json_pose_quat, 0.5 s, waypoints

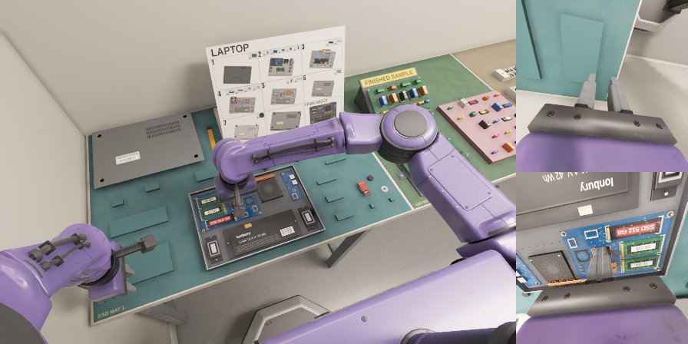R 459 104 27, 1 0 -100, -1 100 0, 0. L 326 389 74, 1 1 -100, -100 0 -1, 25. Base. Camera 123 174 712, 50 -19 -84, -33 -95 2
{"right": {"position": [0.459, 0.104, 0.027], "rotation": [0.006, -0.007, 1.000, 0.002], "gripper": 0.000}, "left": {"position": [0.326, 0.389, 0.074], "rotation": [0.004, -0.706, 0.708, 0.000], "gripper": 0.025}, "base": [0.000, 0.000, 0.000]}

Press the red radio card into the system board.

{"right": {"position": [0.459, 0.104, 0.026], "rotation": [0.000, -0.007, 1.000, 0.000]}, "left": {"position": [0.329, 0.390, 0.073], "rotation": [0.002, -0.706, 0.708, 0.001]}}
